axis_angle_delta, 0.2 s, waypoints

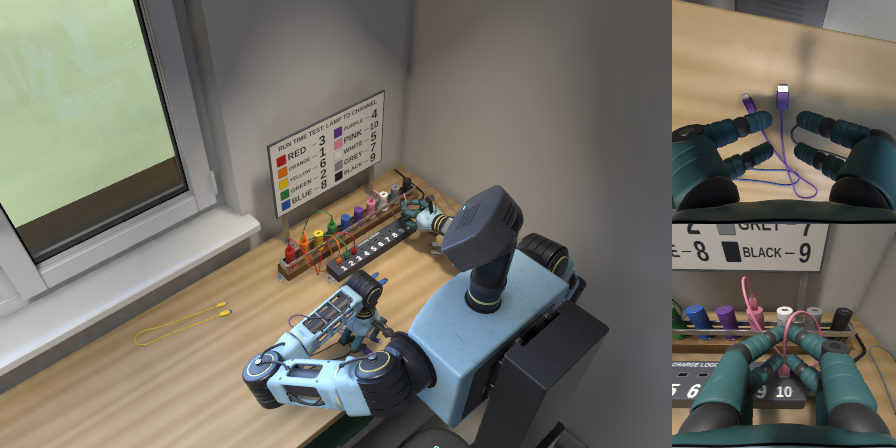R 571 -340 100, 97 1 -26, 1 -100 2, 0, tips 18 -4 132, 19 8 132, -19 9 131, -19 -8 131. L 323 57 40, -1 0 -100, -15 99 0, 20, tips 19 18 109, 19 -18 109, -19 -18 109, -19 18 109. Base. Camera -286 624 1294, 56 -44 -70, -64 -77 -2

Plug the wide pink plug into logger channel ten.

right position: 0.2 0.0 -0.4; thumb: 0.0 0.7 -0.3; index: 0.0 -1.1 -0.5; middle: 0.0 -0.8 -0.3; ring: 0.0 0.7 -0.3
left position: 0.0 0.0 0.0; thumb: 0.0 0.0 0.0; index: 0.0 -0.1 0.0; middle: 0.0 0.0 0.0; ring: 0.0 0.0 0.0
base: 0.0 0.0 0.0
